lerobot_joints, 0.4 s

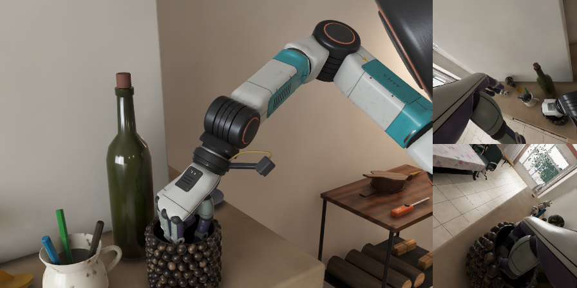R joints -47 146 55 112 104 -37 17, 488 -29 68, 5 -8 -100, 60 80 -3, 6, tips 15 28 122, 16 65 123, 7 33 70, -7 29 65, -17 31 57. L joints 146 15 -83 60 -81 108 -132, 446 40 470, 0 0 -100, -100 0 0, 93, tips 15 10 122, 21 -103 119, 4 -105 123, -13 -106 119, -28 -102 98. Torso joints 493. Camera 328 556 450, 18 -93 -32, -98 -19 0
{"right_j1.pos": -47.0, "right_j2.pos": 146.5, "right_j3.pos": 54.7, "right_j4.pos": 112.0, "right_j5.pos": 103.8, "right_j6.pos": -37.4, "right_j7.pos": 17.5, "right_grip.pos": 6, "right_thumb_x.pos": 15.3, "right_thumb_y.pos": 28.2, "right_thumb_z.pos": 122.0, "right_index_x.pos": 15.8, "right_index_y.pos": 65.4, "right_index_z.pos": 122.7, "right_middle_x.pos": 6.8, "right_middle_y.pos": 32.6, "right_middle_z.pos": 70.1, "right_ring_x.pos": -7.5, "right_ring_y.pos": 28.9, "right_ring_z.pos": 65.4, "right_little_x.pos": -16.6, "right_little_y.pos": 30.9, "right_little_z.pos": 56.7, "left_j1.pos": 145.7, "left_j2.pos": 15.0, "left_j3.pos": -83.4, "left_j4.pos": 60.1, "left_j5.pos": -80.5, "left_j6.pos": 107.8, "left_j7.pos": -132.4, "left_grip.pos": 100, "left_thumb_x.pos": 15.0, "left_thumb_y.pos": 9.7, "left_thumb_z.pos": 122.0, "left_index_x.pos": 21.3, "left_index_y.pos": -103.4, "left_index_z.pos": 119.1, "left_middle_x.pos": 4.0, "left_middle_y.pos": -104.9, "left_middle_z.pos": 122.9, "left_ring_x.pos": -12.6, "left_ring_y.pos": -105.6, "left_ring_z.pos": 119.4, "left_little_x.pos": -28.4, "left_little_y.pos": -101.5, "left_little_z.pos": 98.4, "t1.pos": 493.2}

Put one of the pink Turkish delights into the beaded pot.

{"right_j1.pos": -46.9, "right_j2.pos": 146.5, "right_j3.pos": 54.9, "right_j4.pos": 111.9, "right_j5.pos": 104.1, "right_j6.pos": -37.6, "right_j7.pos": 17.3, "right_grip.pos": 15, "right_thumb_x.pos": 15.2, "right_thumb_y.pos": 23.9, "right_thumb_z.pos": 122.0, "right_index_x.pos": 15.8, "right_index_y.pos": 70.2, "right_index_z.pos": 123.3, "right_middle_x.pos": 6.8, "right_middle_y.pos": 32.6, "right_middle_z.pos": 73.1, "right_ring_x.pos": -7.9, "right_ring_y.pos": 29.3, "right_ring_z.pos": 69.5, "right_little_x.pos": -17.1, "right_little_y.pos": 30.4, "right_little_z.pos": 61.7, "left_j1.pos": 145.7, "left_j2.pos": 15.0, "left_j3.pos": -83.4, "left_j4.pos": 60.1, "left_j5.pos": -80.5, "left_j6.pos": 107.8, "left_j7.pos": -132.4, "left_grip.pos": 100, "left_thumb_x.pos": 15.0, "left_thumb_y.pos": 9.7, "left_thumb_z.pos": 122.0, "left_index_x.pos": 21.3, "left_index_y.pos": -103.4, "left_index_z.pos": 119.1, "left_middle_x.pos": 4.0, "left_middle_y.pos": -104.9, "left_middle_z.pos": 122.9, "left_ring_x.pos": -12.6, "left_ring_y.pos": -105.6, "left_ring_z.pos": 119.4, "left_little_x.pos": -28.4, "left_little_y.pos": -101.5, "left_little_z.pos": 98.4, "t1.pos": 493.2}
